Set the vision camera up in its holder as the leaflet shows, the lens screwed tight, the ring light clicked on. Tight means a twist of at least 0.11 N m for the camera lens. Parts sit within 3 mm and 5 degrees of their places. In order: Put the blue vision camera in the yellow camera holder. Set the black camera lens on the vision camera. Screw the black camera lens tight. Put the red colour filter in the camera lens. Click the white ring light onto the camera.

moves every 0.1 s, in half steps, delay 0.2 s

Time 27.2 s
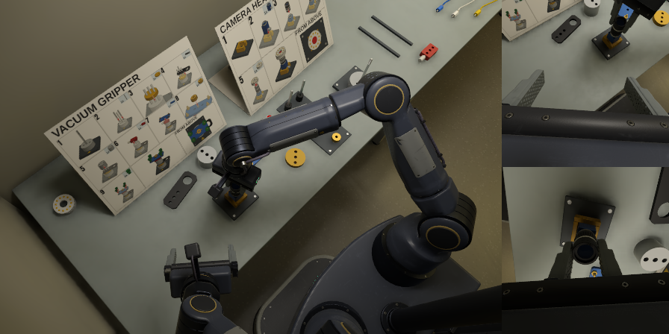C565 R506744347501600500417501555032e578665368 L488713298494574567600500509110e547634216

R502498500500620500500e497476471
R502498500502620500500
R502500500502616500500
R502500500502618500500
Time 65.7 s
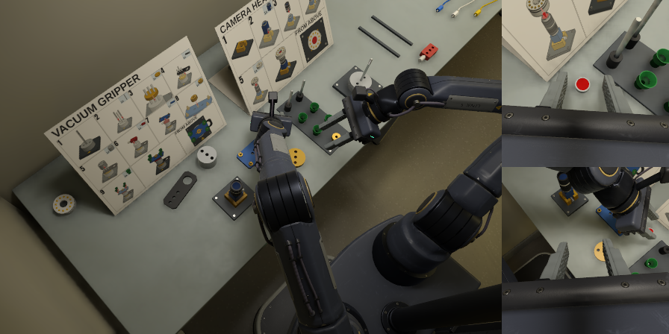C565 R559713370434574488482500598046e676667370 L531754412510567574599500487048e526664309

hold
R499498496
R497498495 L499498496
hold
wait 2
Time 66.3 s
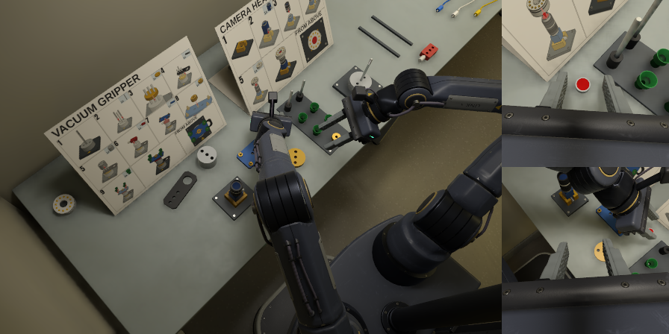C565 R559713370434574488482500598046e675667370 L531754412510567574599500487048e526664309

L502512502500500500492
L501526508
L500534510
L500530510
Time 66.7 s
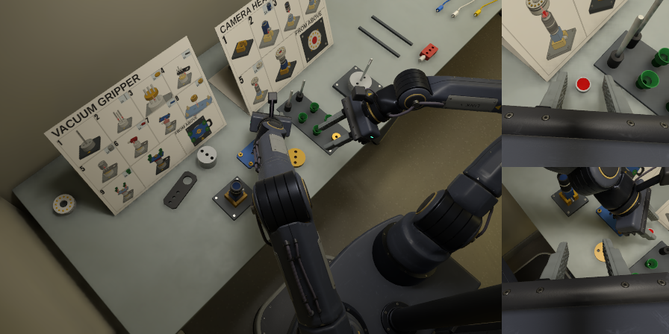C565 R559713370434574488482500598046e675667370 L531755413510567574599500487048e525665309

L501518504
hold
hold
L498498498502500500481
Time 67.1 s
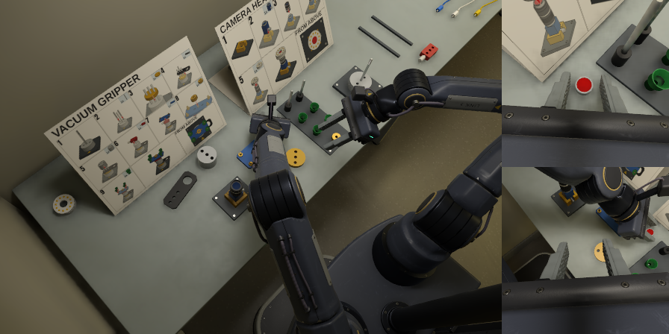C565 R559713370434574488482500598046e675667370 L532761415510567574599500487040e524670312

hold
hold
hold
L500500498500500500495
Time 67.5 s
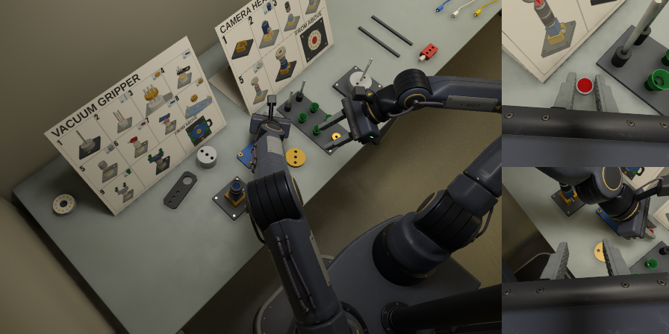C565 R559713370434574488482500598046e675667370 L531761415509566574599500487024e523671312

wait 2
L499472492
L495444483500498500500
L484430454500494500500
L473440426500490500500
L464446406500488498500
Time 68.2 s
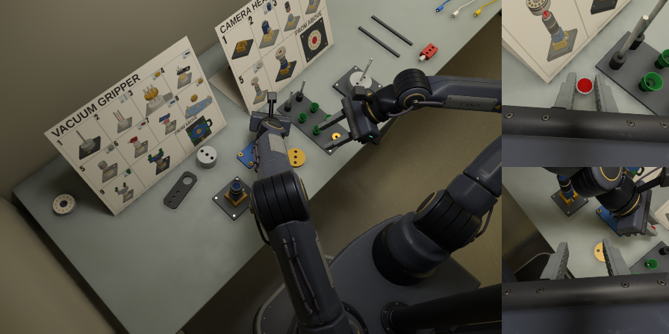C565 R559713370434574488482500598046e675667370 L531754413509566574599500488024e525666310

L462450399500488500500
L464452400500490500500
L464450398498490500500
L464450398498488500500
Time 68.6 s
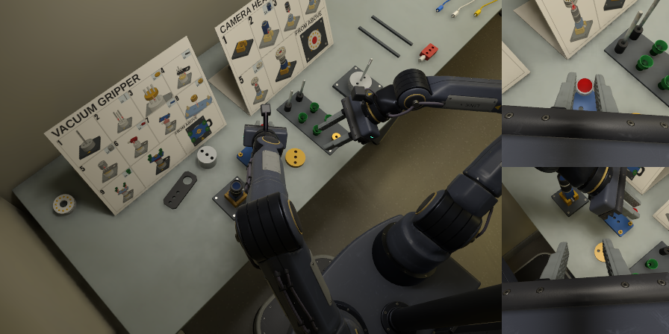C565 R558713370434574488482500598046e675667370 L524743395503566575600500496024e518654294

L464450398500488500500
L462456395500488500500
L459462393500488500500
L459478391500488500500
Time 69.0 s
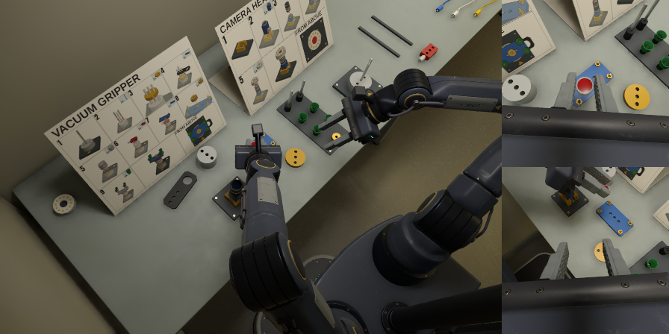C565 R559713370434574488482500598046e675667370 L517733374497566575600500504024e516643274

L459496391500488500500
L468514411498490500500
L474520432498492500500
L487514463500496500500
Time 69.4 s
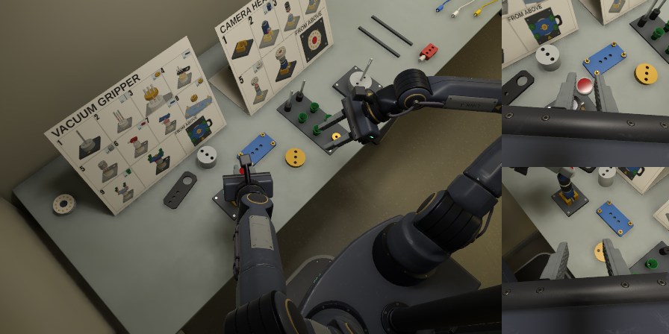C565 R559713369434574488482500598046e675667370 L509730353491566574599500512024e516638253

L495506483
hold
hold
hold
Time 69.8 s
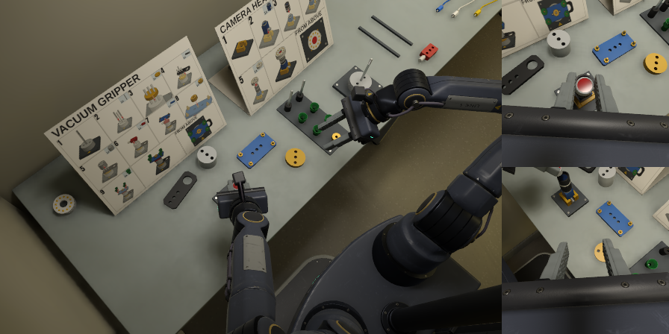C565 R558713370434574488482500598046e675667370 L506732346489566574599500515024e512640245

hold
L500500500
L499502504
L499504506
L499506508
L499506508
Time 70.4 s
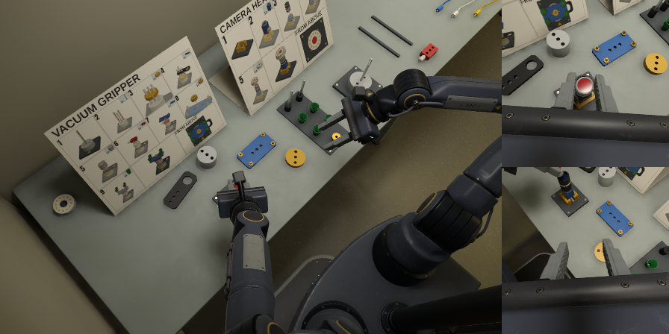C565 R558713369434574488482500598046e675667370 L506733347489566574599500515024e511641246

L499504506
L499504504
L500506502e496502509
L500508500
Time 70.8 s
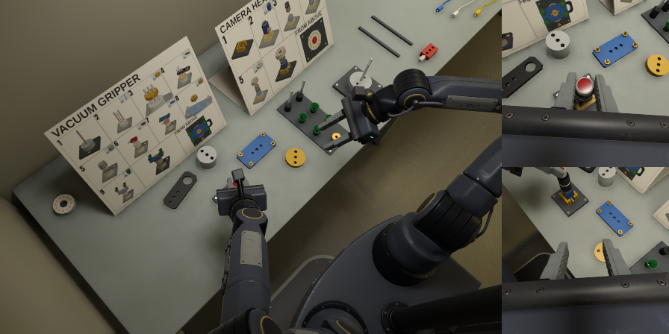C565 R558713370434574488482500598046e675667370 L506734349489566574599500515024e509642248

L502508498
L501508496
L501508496
L500506498
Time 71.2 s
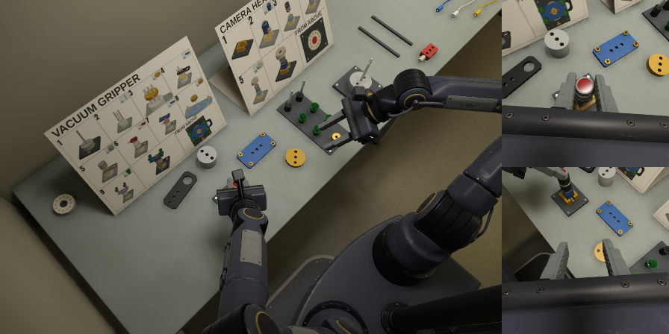C565 R558713370434574488482500598046e675667370 L506736349489566574599500515024e508643249

hold
L500498498
hold
hold
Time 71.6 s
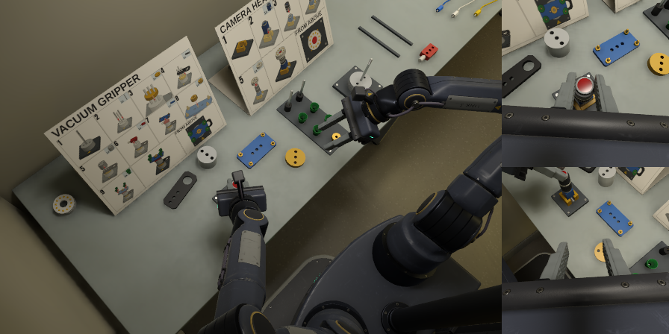C565 R559713369434574488482500598046e675667370 L506737349489566574599500515024e507644249

hold
hold
hold
L500500498500500500515
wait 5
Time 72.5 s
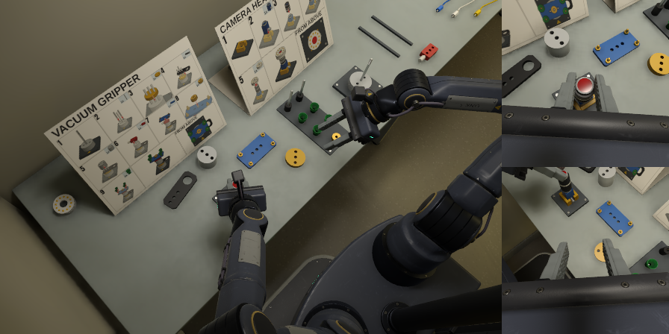C565 R558713370434574488482500598046e675667370 L506737349489566574599500515027e507643249

hold
hold
L503470486500498500539
L504448476
L504440480500498500500
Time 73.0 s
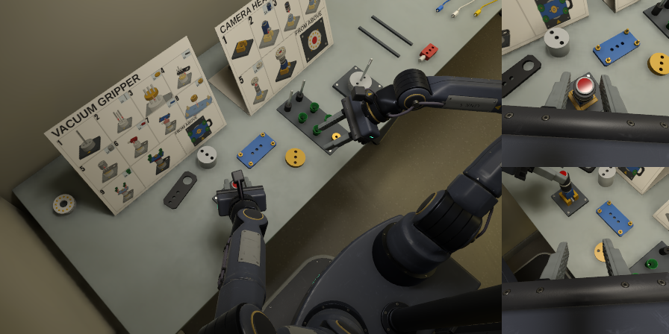C565 R558713370434574488482500598046e675667370 L506737349489567574599500515039e507644250

L502454490500498500500
L498460500500496500500
L498462500500496500500
L500458498502496500500
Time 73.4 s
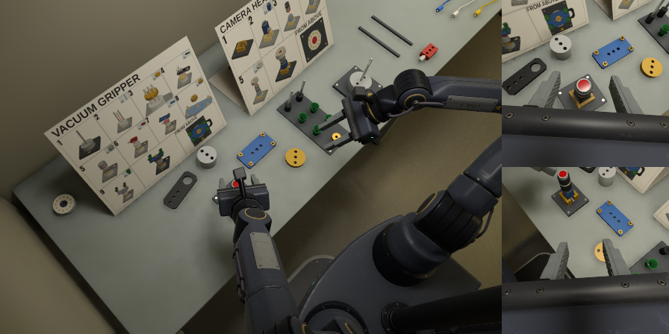C565 R559713370434574488482500598046e675667370 L506726346488567574599500517074e521635245

L497456495502496500500
L476444496500492500500
L454432496500488502500e547488488
L428442493500486502500
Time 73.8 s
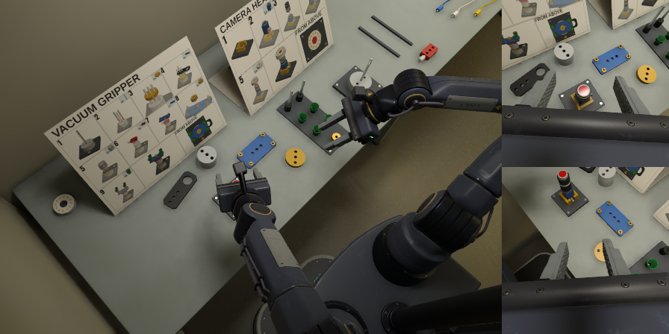C565 R559713369434574488482500598046e675667370 L505718346486566574598499520078e533631245

L402466490500486500500
L384486491500488500500
L381494492502488500500
L384498491502488500500
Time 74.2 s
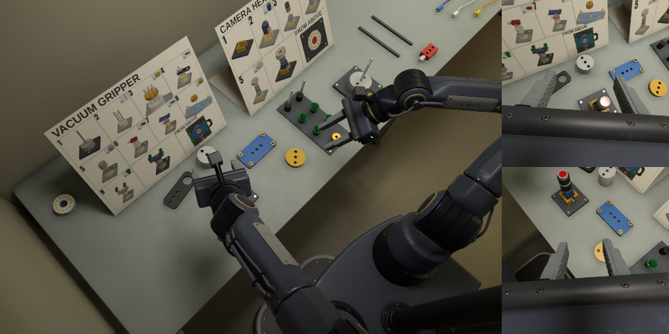C565 R559713369434574488482500598046e675667370 L489708345479566572596500529078e538630244

L384498491502488500500
L382498490502488502500
L382498490502488502500
L386498489502488500500
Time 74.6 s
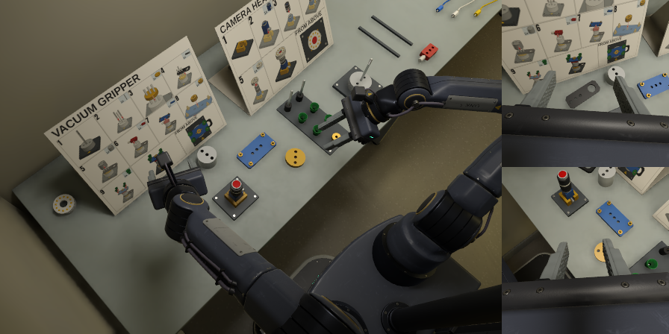C565 R559713370434574488482500598046e675667370 L465708344473566570593500536078e530632252

L384498489502488500500
L384498491502488500500
L386498491502490502500
L386498491500488502500
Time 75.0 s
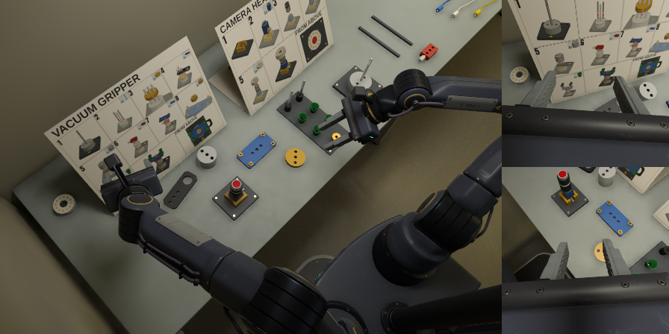C565 R558713369434574488482500598046e675667370 L441708342467565568590500544078e521636261

L384498491500488502500
L384498491502488500500
L384500489502488500500
L388516489502486502500
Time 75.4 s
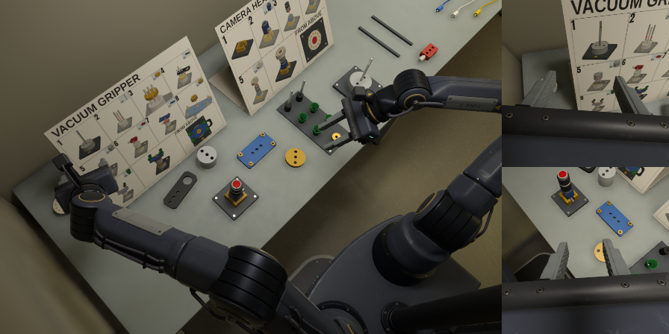C565 R558713370434574488482500598046e675667370 L417708340462565565586500550078e510645270

L396536491502486502500
L422566494502486502500
L454590496502486502500
L480606496502486502500
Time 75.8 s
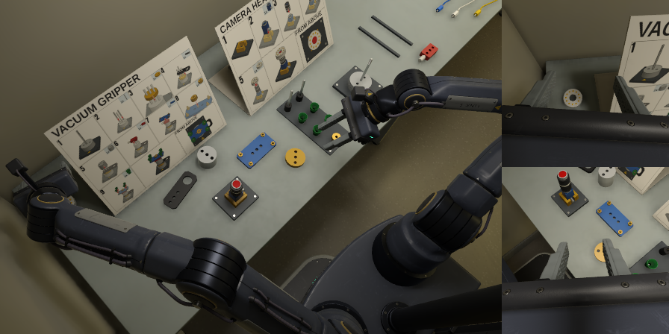C565 R558713370434574488482500598046e675667370 L395713339456565562582500558078e496661277

L492614497502486502500
L499612496502488502500
L503614496502488500500
L501600496500490500500
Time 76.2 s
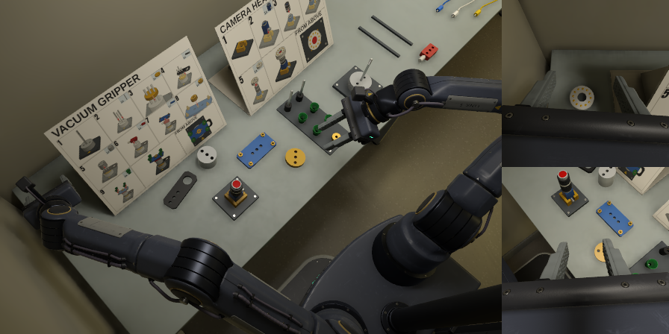C565 R558713369434574488482500598046e675667370 L390735338450564558576500565078e490670279

L500578498500492500500
L500546498
L502520498
hold
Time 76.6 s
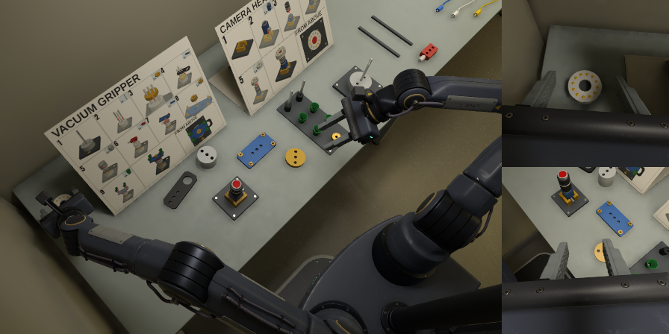C565 R558713369434574488482500598046e675667370 L390754338446564555571500570078e486678280

L502498498
hold
hold
hold
L504498501
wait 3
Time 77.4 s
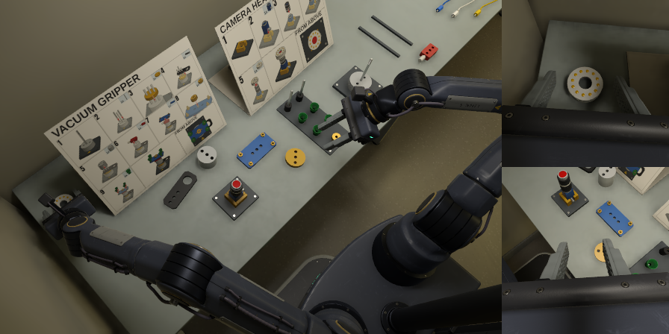C565 R558713369434574488482500598046e675667370 L390755338446564555571500570078e485679279

L498512502500500500491
L495526505
L493536507
L493528507
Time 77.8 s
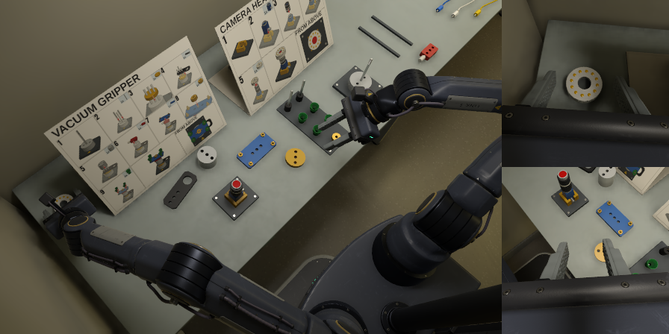C565 R558713369434574488482500598046e675667370 L390757339446564555571500570078e485680280

L497516504
hold
L502498498
L502498498500498502472
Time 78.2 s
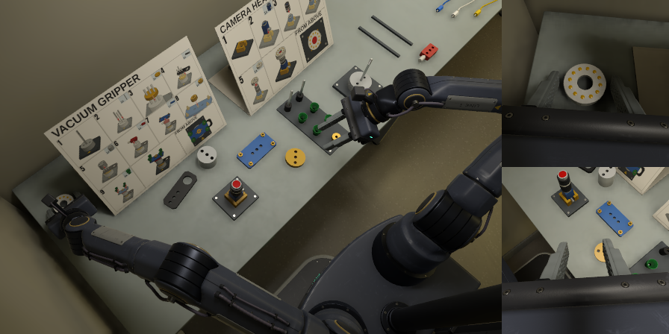C565 R558713369434574488482500598046e675667370 L389762340446564555571500570069e484686281

Le501502506
L500498498502500500500
hold
hold
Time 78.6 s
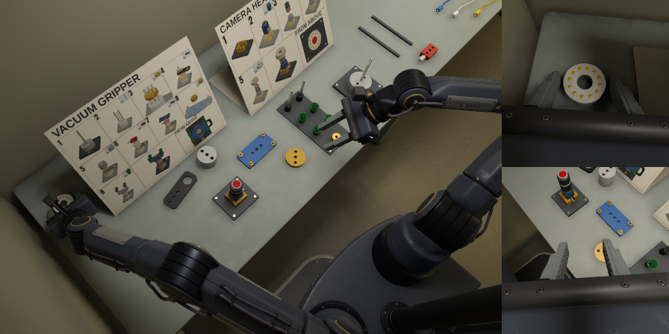C565 R558713369434574488482500598046e675667370 L389762340445563554571500571059e484686281

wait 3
L502472498
L502442498
L502410500500502500500
L502400498498504500500
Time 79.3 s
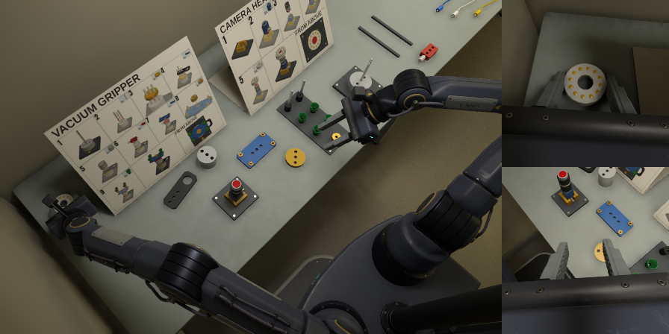C565 R558713369434574488482500598046e675667370 L389761340446563555571500570055e484685281

L502390500500506500500
L502386498500508500500
L502384500500508500500
L504384499500506500500
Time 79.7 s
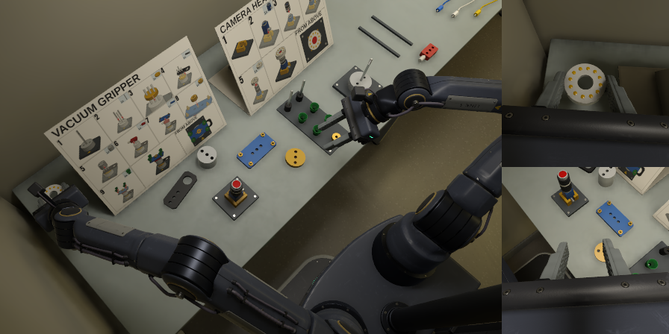C565 R558713369434574488482500598046e675667370 L389741340447563556573500569055e489675282

L518388501500506500500
L536396501500508500500e533452496
L566422504500510500500e550432493
L590452507500508500500e564420485
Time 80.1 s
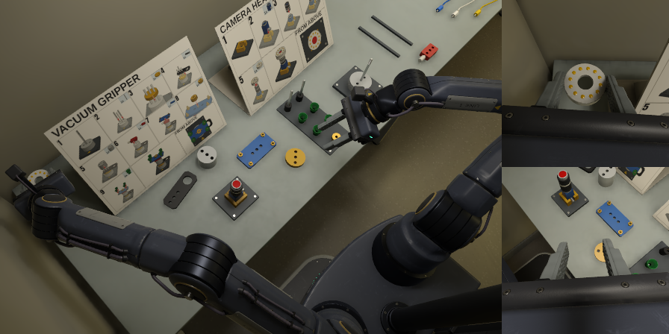C565 R558713369434574488482500598046e675667370 L390718340450563559576500565055e493667280

L608474508500508500500e571418477
L613492507500508500500
L615498505500508500500
L613500505500508498500
